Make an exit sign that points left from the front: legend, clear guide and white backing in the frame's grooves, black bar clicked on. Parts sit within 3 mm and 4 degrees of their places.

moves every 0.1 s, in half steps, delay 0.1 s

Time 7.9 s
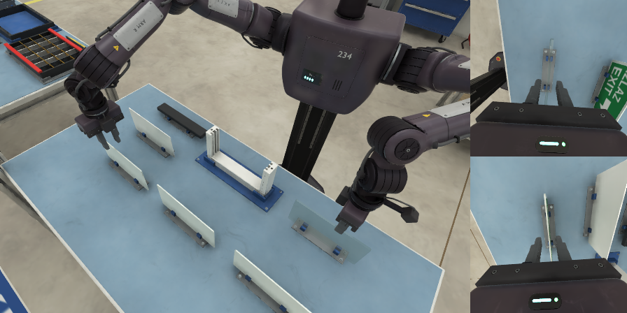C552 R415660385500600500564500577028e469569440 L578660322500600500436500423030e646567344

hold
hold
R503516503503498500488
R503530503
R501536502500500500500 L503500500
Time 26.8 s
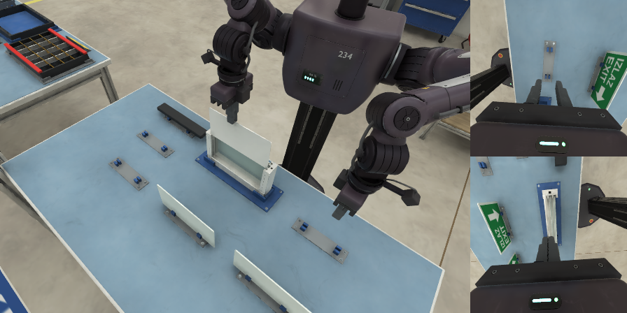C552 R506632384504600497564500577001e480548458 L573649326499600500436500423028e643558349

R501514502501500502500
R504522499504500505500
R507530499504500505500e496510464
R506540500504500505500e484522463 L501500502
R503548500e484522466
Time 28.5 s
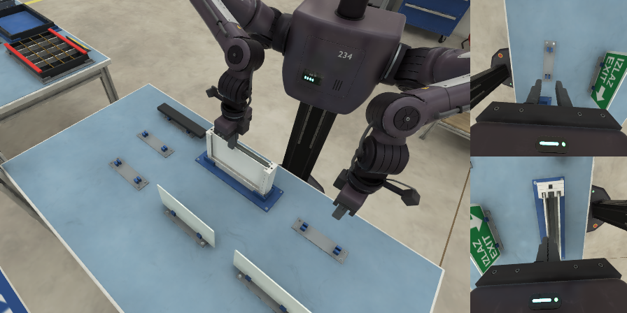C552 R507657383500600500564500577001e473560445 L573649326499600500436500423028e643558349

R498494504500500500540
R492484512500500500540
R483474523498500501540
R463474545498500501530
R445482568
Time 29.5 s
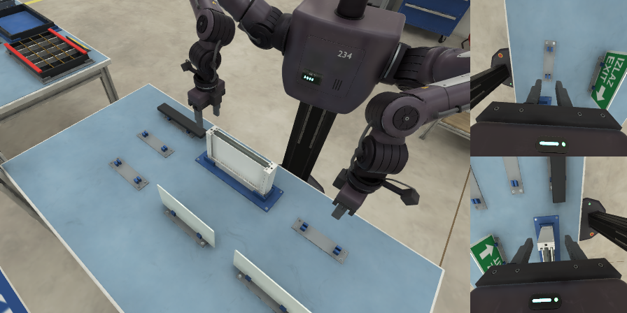C552 R484652410500600499564500577065e471564482 L573649326499600500436500423028e642558349

R430504581501500502500e540488577
R431504583e555470564
R431506583e555472555
R433512581e543486544
R434522580e532492531
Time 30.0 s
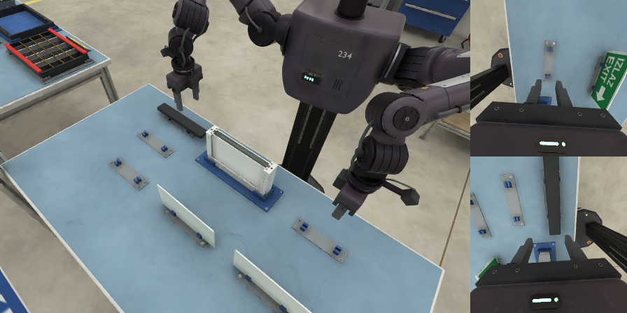C552 R465655432501600499563500577065e484560501 L573649326499600500436500423028e642558349

R438538575
R444554567
R458566552
R472574538
R486566523
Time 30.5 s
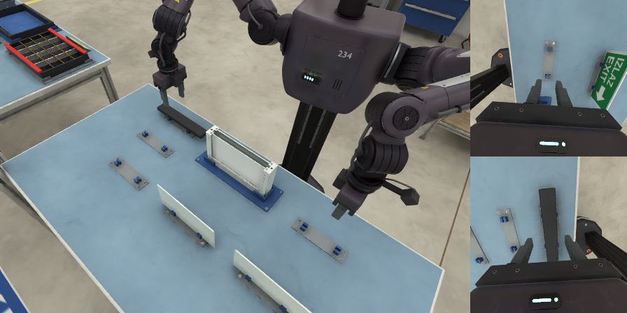C552 R451671448500600500564500577065e484562504 L573649326499600500436500423028e642558349

R495550510
R501530504
R501516502
R503506500
R503502500
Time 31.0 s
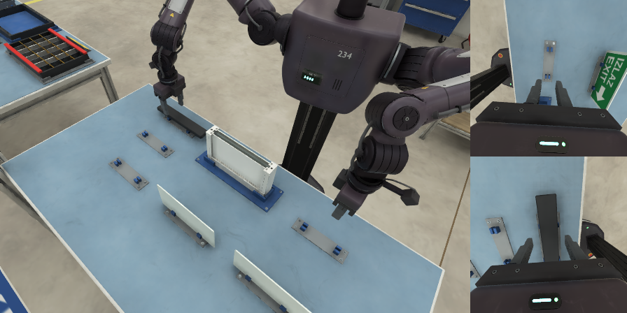C552 R450680450500600500564500577065e481566503 L573649326499600500436500423028e642558349

hold
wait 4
R504496502
hold
hold
R503498500
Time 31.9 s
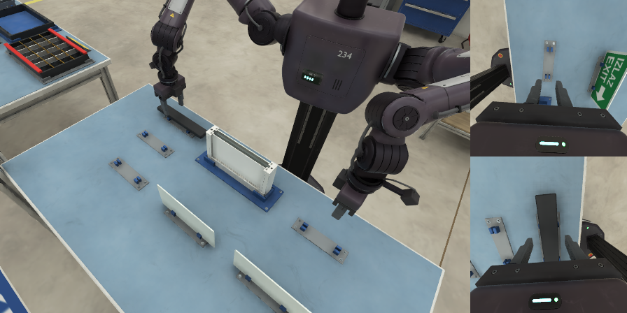C552 R450680450500600500564500577065e481566503 L573649326499600500436500423028e642558349

hold
R504500499500500500488
R515508493
R525516486
R531524481
R531528478
R524532482
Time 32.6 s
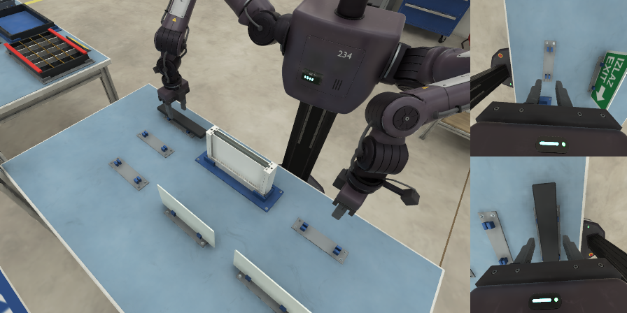C552 R455684446500600500564500577053e477570501 L573649326499600500436500423028e642558349

R513534491
R507526499
R504516502
R503506500
R503500500
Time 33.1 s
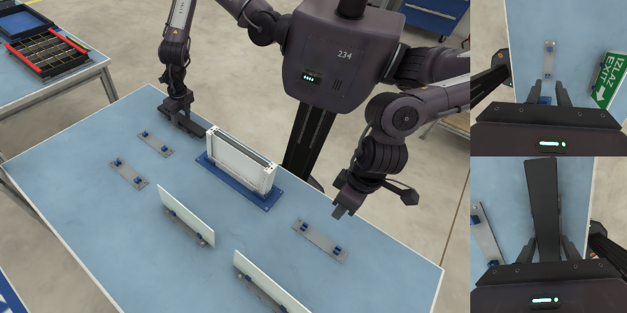C552 R457691444500600500564500577053e474575500 L573649326499600500436500423028e642558349

hold
R501498502500500500460
R501498502500500500460
R504498502500500500460
R504498502500500500460
R503498500500500500490
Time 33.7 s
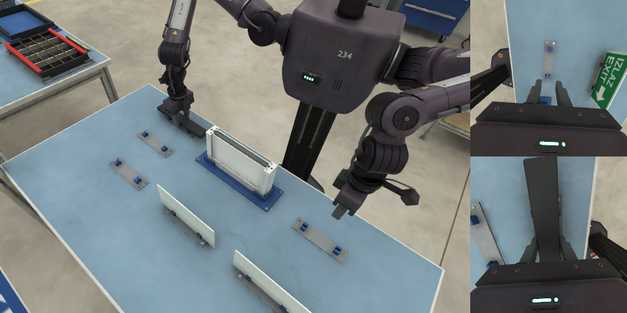C552 R458691444500600500564500577042e474575500 L573649326499600500436500423028e642558349

R503498500500500500490
R501498502500500500490
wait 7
R503478500
R503454500
R504426502
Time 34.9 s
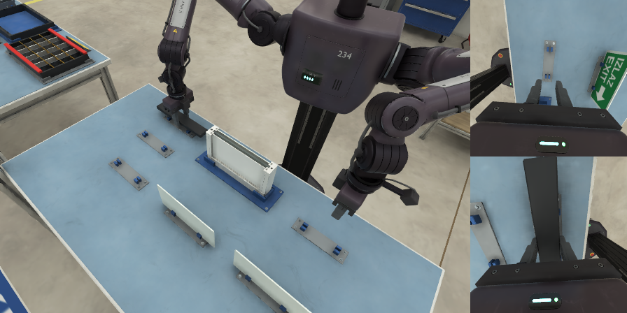C552 R457687444500600500564500577041e476572501 L573649326500600500436500423028e642558349

R506408500
R512400492
R520400483
R529408470
R543422455500500500500e502488490
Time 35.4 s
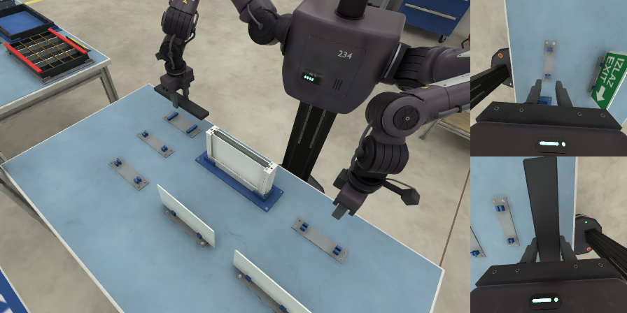C552 R461661440500600500564500577041e485562505 L573649326499600500436500423028e642558349

R555444442e482498476
R565464431e463506460
R569482427e455506444
R569492424e459494427
R571498423e472476416
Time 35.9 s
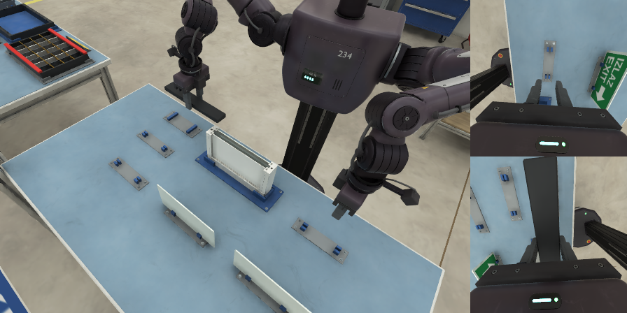C552 R478652421500600501564500577041e477561493 L573649326500600500436500423028e642558349

R571498423
R573498422497500500500
R574498423
R574498423e502482395
R571500423e490506393
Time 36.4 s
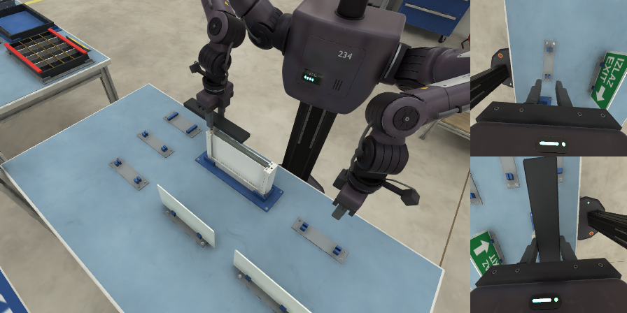C552 R497652400499600500564500577041e476552466 L573649326499600500436500423028e642558349

R568502426e488520394
R562504431e493526403
R549506447e497526420
R535506464e500522442
R521508479e501514462
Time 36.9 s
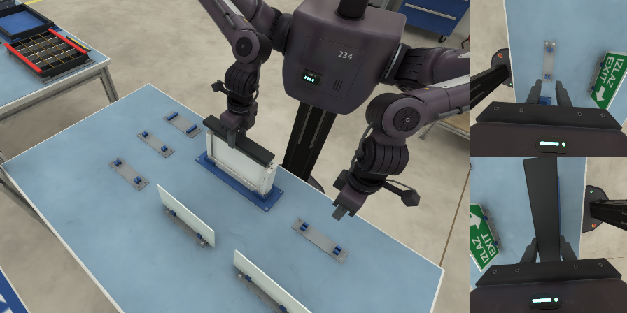C552 R512654383500600500564500577041e475558443 L573649326499600500436500423028e643558349

R509508492e503508479
R504504499500500500500
hold
hold
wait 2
R500500503
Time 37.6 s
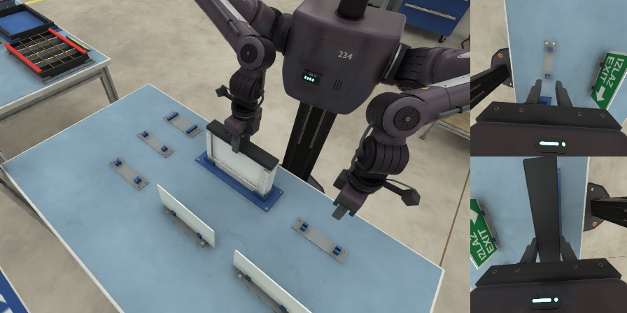C552 R513655382500600500564500577041e475559441 L573649326499600500436500423028e643558349

R498500504
hold
hold
hold
R501504502
R501510502
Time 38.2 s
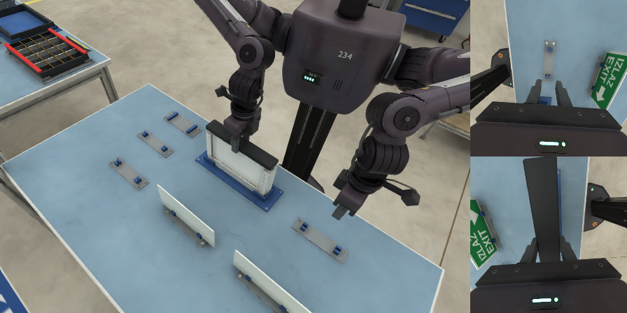C552 R513656382500600500564500577041e475559441 L573649326499600500436500423028e643558349

R501512502
R501512502
R501512502
R501512502
R500518503
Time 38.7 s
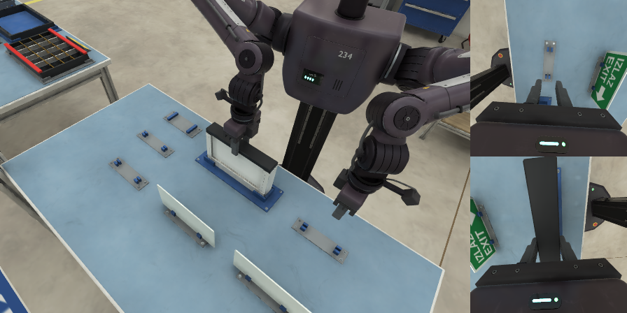C552 R513658382500600500564500577041e475560440 L573649326499600500436500423028e643558349

R500524503500500500500
R500528503
R500534503
hold
hold
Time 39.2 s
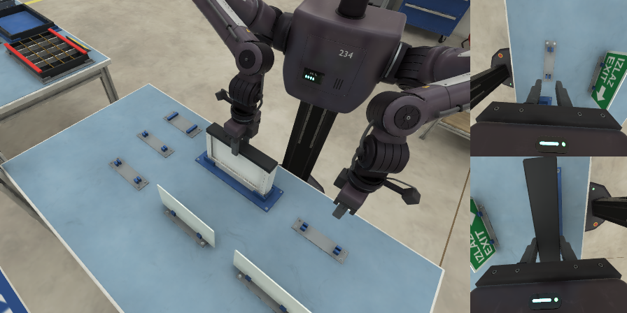C552 R513658382500600499564501577041e475560439 L574649326499600500436500423028e642558349

R500524503
R500514503
R500504503
R500496503
hold
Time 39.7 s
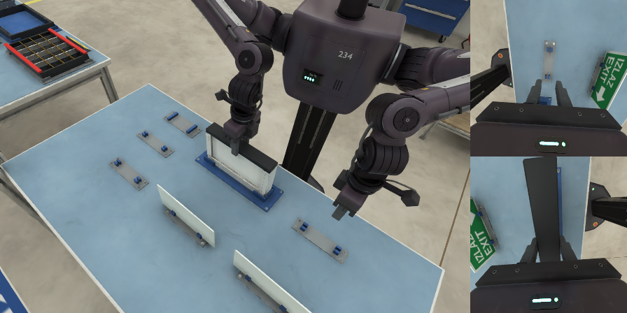C552 R513658382500600500564500577041e475560440 L573650325499600501436500423028e642558349

R503496503
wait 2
R501496502500500500525
R501498502
hold
R501496502
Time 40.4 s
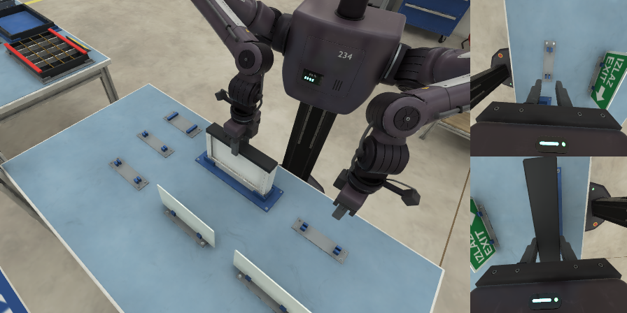C552 R513658382500600500564500577041e475559440 L573649326499600500436500423028e643558349

R501482502
R501464504
R501444504e504486517
R503432503
R501430502
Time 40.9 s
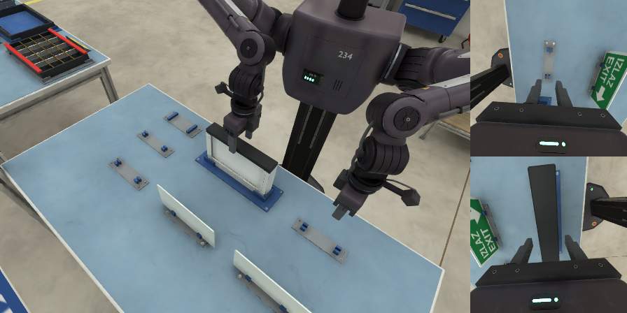C552 R513649382500600500564500577066e476556445 L573649326499600500436500423028e643558349

R501434502
R501446502
R501462502
R500480503
hold
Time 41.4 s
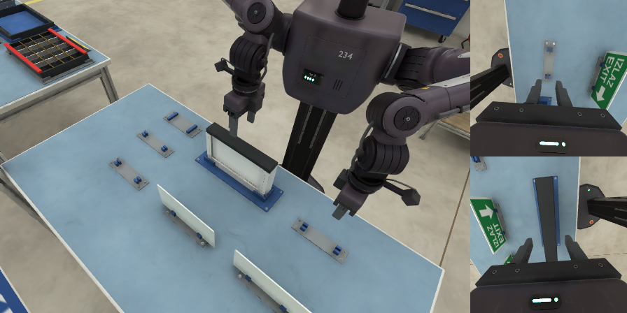C552 R513634382500600500564500577066e479551449 L573649326499600500436500423028e642558349

hold
hold
hold
hold
hold
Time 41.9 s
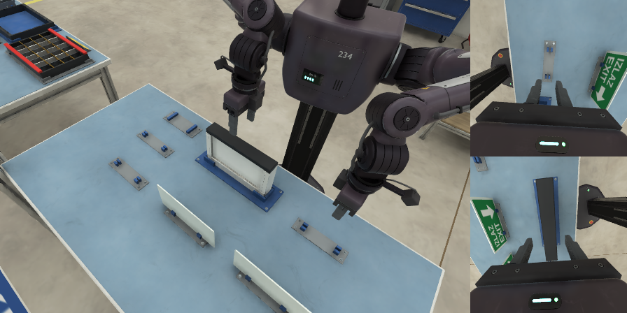C552 R513634382500600500564500577066e479551449 L573649326499600500436500423028e642558349

hold
hold
hold
hold
hold
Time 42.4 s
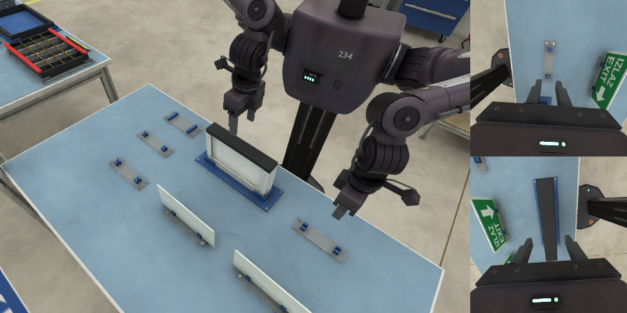C552 R513634382500600500564500577066e479551449 L573649326499600500436500423028e643558349

done
